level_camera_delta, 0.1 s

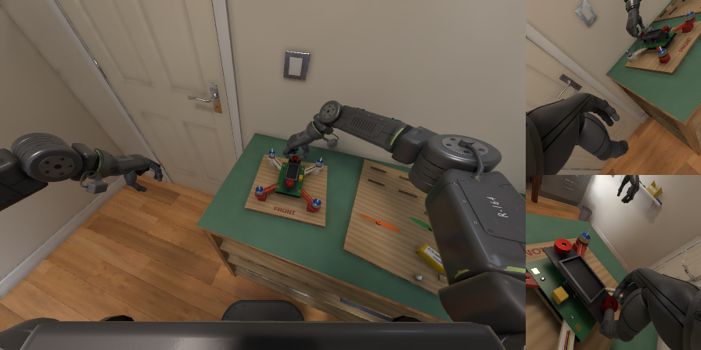R 121 466 471, 1 100 0, -100 1 5, 11, tips 14 22 90, 15 54 91, 5 37 62, -8 34 55, -18 33 49. L -315 391 299, 0 100 0, -50 0 -87, 32, tips 13 -17 104, 20 -62 105, 5 -62 105, -8 -34 55, -18 -32 50. Base. Head 0 50. Camera 563, 0 77 64, 100 0 0

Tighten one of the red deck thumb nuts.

R502500499501559501489t501504499i501496499m500500498r500500499l500500499 L501499500500500500501t500500500i500500500r500500500l500500499 B500500500
